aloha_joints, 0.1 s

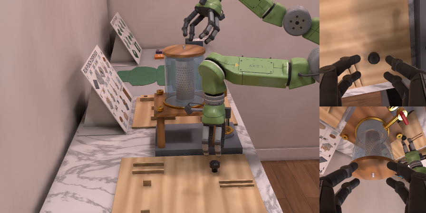R joints 4 9 94 26 82 -132 -85, 611 -97 379, 34 51 -79, -82 57 0, 55, tips 19 -36 146, 18 35 146, -18 35 146, -18 -35 146. L joints 0 -11 96 8 38 -114 123, 529 193 94, 0 0 -100, -9 -100 0, 47, tips 19 31 147, 18 -31 147, -18 -32 146, -18 31 147. Torso joints 821. Base. Camera 446 1439 697, 18 -92 -35, -98 -18 -4
[-0.006, -0.187, 1.675, 0.144, 0.664, -1.995, 2.151, 0.37, 0.019, 0.031, 0.147, 0.018, -0.031, 0.147, -0.018, -0.032, 0.146, -0.018, 0.031, 0.147, 0.061, 0.163, 1.633, 0.461, 1.427, -2.312, -1.477, 0.43, 0.019, -0.036, 0.146, 0.018, 0.035, 0.146, -0.018, 0.035, 0.146, -0.018, -0.035, 0.146, 0.821, 0.000, 0.000, 0.000]

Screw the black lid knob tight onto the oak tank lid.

[-0.006, -0.186, 1.668, 0.146, 0.661, -1.989, 2.147, 0.37, 0.019, 0.031, 0.147, 0.018, -0.032, 0.147, -0.018, -0.031, 0.147, -0.018, 0.031, 0.147, 0.061, 0.163, 1.633, 0.461, 1.427, -2.312, -1.477, 0.44, 0.019, -0.036, 0.146, 0.018, 0.035, 0.146, -0.018, 0.036, 0.146, -0.018, -0.036, 0.147, 0.821, 0.000, 0.000, 0.000]
